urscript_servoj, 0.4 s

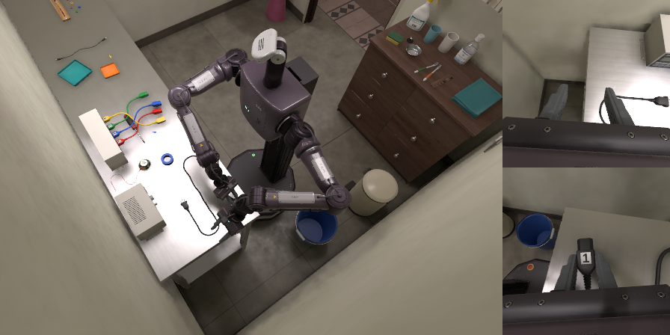R joints 84 3 -110 88 -33 8 -110, 367 210 903, -17 59 -79, 96 27 0, 25. L joints 110 81 -110 121 -55 -23 -56, 537 332 1056, 65 0 -76, 0 -100 0, 52. Torso joints 773. Base. Camera 675 623 2400, -29 -31 -91, -82 57 6
servoj([1.4581, 0.0603, -1.9281, 1.5424, -0.5795, 0.1344, -1.9174]) # right
rq_move(198) # right
servoj([1.9182, 1.4183, -1.9217, 2.1173, -0.9674, -0.3933, -0.9849]) # left
rq_move(134) # left
set_torso([0.773])
set_base([0.000, 0.000, 0.0000])

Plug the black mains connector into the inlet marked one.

servoj([1.5364, 0.1377, -1.8636, 1.6290, -0.6102, 0.1728, -1.8639]) # right
rq_move(254) # right
servoj([1.9160, 1.4180, -1.9234, 2.1178, -0.9640, -0.3958, -0.9857]) # left
set_torso([0.774])
set_base([0.000, 0.000, -0.0003])
